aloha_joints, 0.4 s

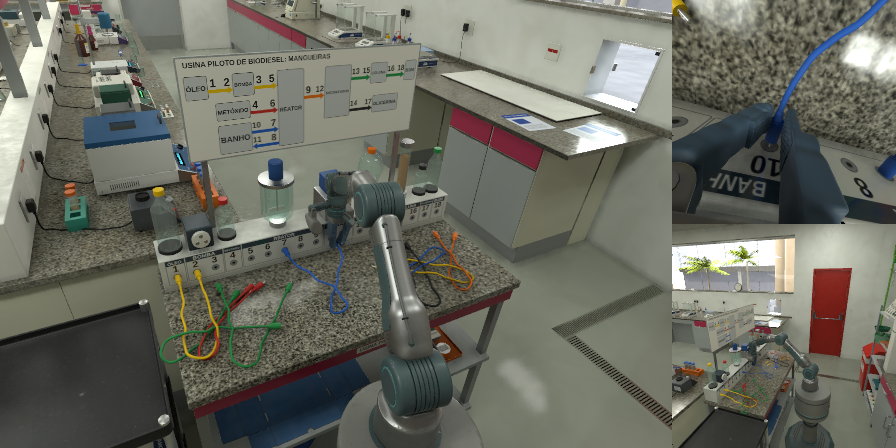R joints 5 44 72 0 62 -12, 705 -53 58, 3 0 -100, -13 99 0, 15. Torso joints 97. Base. Camera -452 389 962, 78 -30 -55, -33 -94 4
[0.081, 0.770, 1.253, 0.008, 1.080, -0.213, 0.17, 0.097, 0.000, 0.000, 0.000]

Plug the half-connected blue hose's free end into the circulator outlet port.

[0.076, 0.810, 1.181, 0.006, 1.106, -0.207, 0.00, 0.097, 0.000, 0.000, 0.000]
